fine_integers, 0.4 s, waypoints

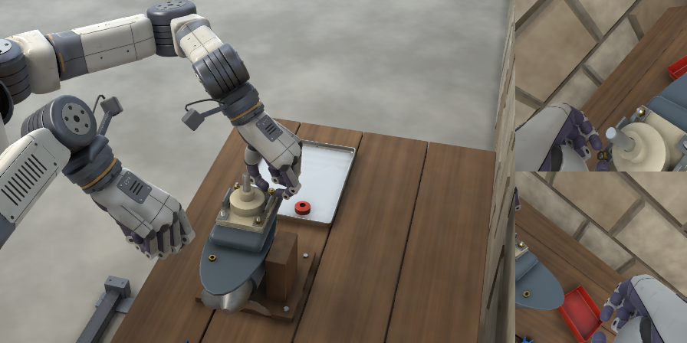R 463 -103 288, 0 0 -100, 100 -10 0, 5, tips 17 33 106, 18 62 108, 7 43 74, -10 41 66, -21 39 60. L 577 135 209, 0 0 -100, -92 38 0, 5, tips 17 -32 107, 18 -61 108, 6 -43 74, -10 -40 66, -21 -39 60. Base. Camera 767 -799 1012, -18 76 -62, 98 20 -3
46258,-10329,28801,23287,21074,14,461,1748,3283,10641,1786,6189,10774,668,4299,7401,-970,4060,6617,-2111,3871,5978,57709,13486,20924,-17459,26117,-9,482,1711,-3249,10688,1794,-6132,10781,619,-4331,7420,-974,-4044,6612,-2108,-3925,5986,0,0,0

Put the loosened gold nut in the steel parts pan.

46223,-10325,28818,23284,21073,18,490,1741,3291,10640,1774,6176,10762,666,4305,7417,-973,4065,6617,-2086,3864,5982,57721,13453,21090,-20293,23989,-35,461,1717,-3254,10696,1843,-5992,10746,597,-4362,7423,-979,-4060,6644,-2088,-3925,5996,-7,11,3
